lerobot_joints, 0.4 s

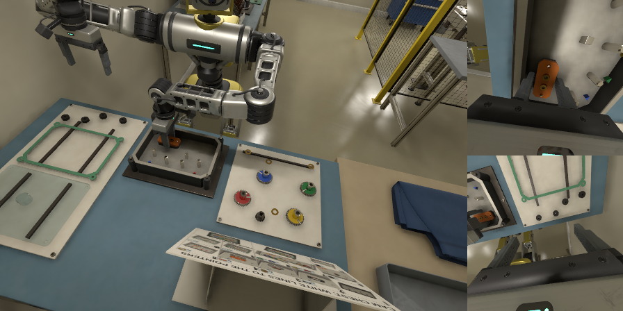R joints 125 79 -89 127 -64 115 -124, 282 -319 257, 0 -5 -100, -5 -100 5, 110. L joints 88 3 -96 100 86 -84 5, 333 -69 46, 0 0 -100, 100 -4 0, 43. Torso joints 404. Base. Camera 873 196 692, -63 -3 -77, -17 98 11
{"right_j1.pos": 124.9, "right_j2.pos": 78.6, "right_j3.pos": -89.2, "right_j4.pos": 126.7, "right_j5.pos": -63.6, "right_j6.pos": 115.3, "right_j7.pos": -124.0, "right_grip.pos": 100, "left_j1.pos": 87.6, "left_j2.pos": 3.0, "left_j3.pos": -96.0, "left_j4.pos": 99.8, "left_j5.pos": 86.4, "left_j6.pos": -84.2, "left_j7.pos": 4.6, "left_grip.pos": 39, "t1.pos": 403.7, "forward.pos": 0.0, "left.pos": 0.0, "turn_left.pos": 0.0}

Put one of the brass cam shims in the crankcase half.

{"right_j1.pos": 125.9, "right_j2.pos": 78.8, "right_j3.pos": -90.6, "right_j4.pos": 126.9, "right_j5.pos": -63.8, "right_j6.pos": 114.9, "right_j7.pos": -124.2, "right_grip.pos": 100, "left_j1.pos": 89.2, "left_j2.pos": 3.2, "left_j3.pos": -95.3, "left_j4.pos": 100.3, "left_j5.pos": 88.1, "left_j6.pos": -84.7, "left_j7.pos": 4.6, "left_grip.pos": 39, "t1.pos": 405.9, "forward.pos": 0.0, "left.pos": 0.0, "turn_left.pos": 0.0}
